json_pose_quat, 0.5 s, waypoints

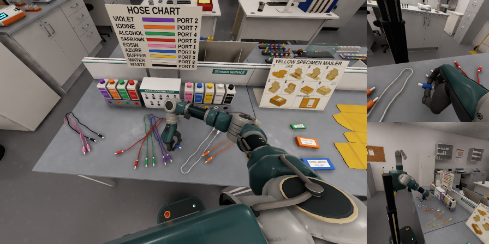R 395 -60 867, -35 -28 -89, -58 81 -2, 2, tips 17 35 106, 19 58 107, 6 45 62, -10 43 56, -22 42 51. Base. Head -15 56. Camera 121 -22 1512, 54 -14 -83, -26 -97 0
{"arm": {"position": [0.395, -0.060, 0.867], "rotation": [0.216, 0.294, -0.927, 0.082], "gripper": 0.002, "thumb": [0.017, 0.035, 0.106], "index": [0.019, 0.058, 0.107], "middle": [0.006, 0.045, 0.062], "ring": [-0.010, 0.043, 0.056], "little": [-0.022, 0.042, 0.051]}, "base": [0.000, 0.000, 0.000], "head": [-0.262, 0.978]}

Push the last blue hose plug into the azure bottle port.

{"arm": {"rotation": [0.216, 0.294, -0.927, 0.081], "gripper": 0.000, "thumb": [0.019, 0.041, 0.103], "index": [0.020, 0.051, 0.104], "little": [-0.021, 0.041, 0.052]}, "base": [0.043, 0.108, -0.263]}
